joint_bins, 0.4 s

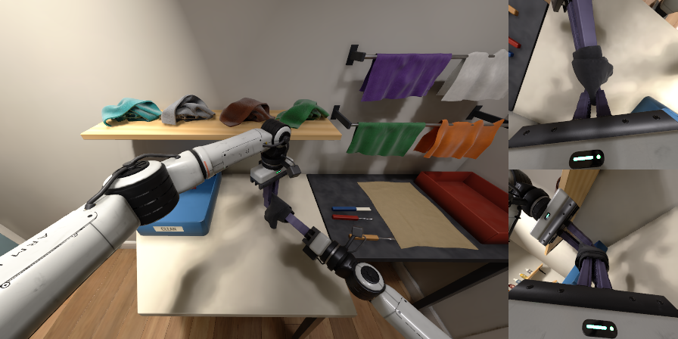R joints -2 36 -29 112 120 -3 145, 506 -86 142, 78 63 0, 35 -44 -83, 7. L joints 82 -8 -80 46 -103 92 -88, 545 -54 131, 0 0 -100, -63 78 0, 10. Torso joints 395. Base. Head 0 38. Camera 156 0 577, 79 0 -61, 0 -100 0

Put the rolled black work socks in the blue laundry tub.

131 123 129 124 104 125 101 17 128 130 128 132 128 128 129 15 128 128 128 128 128 128
